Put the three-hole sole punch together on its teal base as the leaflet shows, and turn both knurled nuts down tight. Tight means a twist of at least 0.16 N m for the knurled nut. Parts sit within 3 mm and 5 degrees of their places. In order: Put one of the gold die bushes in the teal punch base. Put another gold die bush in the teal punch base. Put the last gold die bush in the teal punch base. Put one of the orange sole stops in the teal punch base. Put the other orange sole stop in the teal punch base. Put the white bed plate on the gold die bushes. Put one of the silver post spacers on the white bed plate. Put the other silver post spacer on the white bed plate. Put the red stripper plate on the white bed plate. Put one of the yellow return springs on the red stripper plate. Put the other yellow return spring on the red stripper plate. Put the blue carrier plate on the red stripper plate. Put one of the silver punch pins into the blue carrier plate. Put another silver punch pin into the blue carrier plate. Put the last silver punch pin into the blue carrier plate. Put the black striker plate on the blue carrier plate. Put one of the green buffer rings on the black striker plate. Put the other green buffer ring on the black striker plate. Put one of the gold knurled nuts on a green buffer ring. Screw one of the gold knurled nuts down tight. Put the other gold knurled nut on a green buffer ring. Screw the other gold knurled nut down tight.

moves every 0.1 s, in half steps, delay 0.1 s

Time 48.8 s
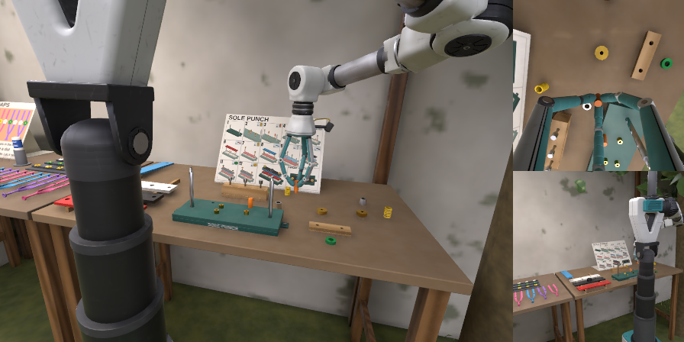C517 R532562432500600500454500411008t500489699i508505699m491506699e583466361

R334496503e453536596
R334496503
R334496503500502500500
R335500501
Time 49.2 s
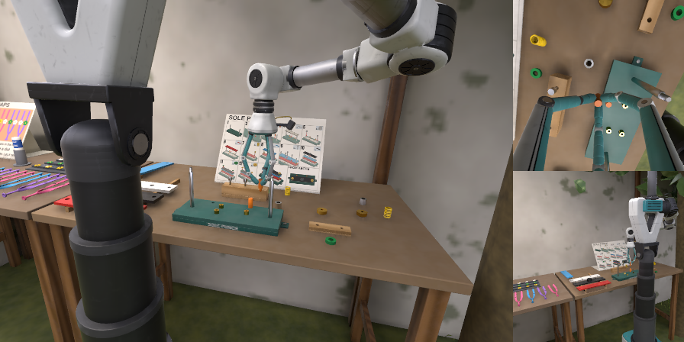C517 R504562432500600500454500411008t500489699i508505699m491506699e575473378

R340508501
R357520501
R383530501502500501500
R422538500
